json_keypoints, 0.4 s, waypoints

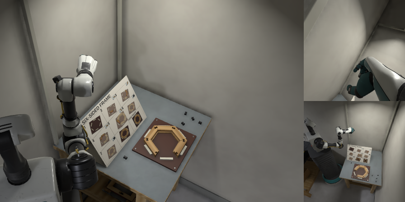R 504 -264 525, 68 -4 -73, 70 -28 66, 28, tips 15 17 124, 15 76 125, 7 43 74, -10 40 66, -21 39 60. Base. Camera -589 -177 1390, 67 -26 -70, -29 -95 7
{"arm": {"points": [422.1, -259.4, 613.1, 487.2, -257.7, 509.6, 520.3, -271.0, 541.1], "thumb": [14.8, 17.2, 124.2], "index": [14.5, 76.5, 125.3], "middle": [6.5, 43.2, 73.9], "ring": [-9.7, 40.2, 66.0], "little": [-21.1, 39.1, 59.7]}, "base": [0.0, 0.0, 0.000]}

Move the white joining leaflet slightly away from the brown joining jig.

{"arm": {"points": [443.5, -250.8, 545.1, 498.3, -280.9, 439.9, 536.2, -274.5, 468.8], "thumb": [14.9, 17.3, 124.3], "index": [14.5, 76.3, 125.3], "middle": [6.5, 43.2, 74.1], "ring": [-9.8, 40.2, 66.1], "little": [-20.8, 39.2, 59.7]}, "base": [-0.1, -0.1, 0.000]}
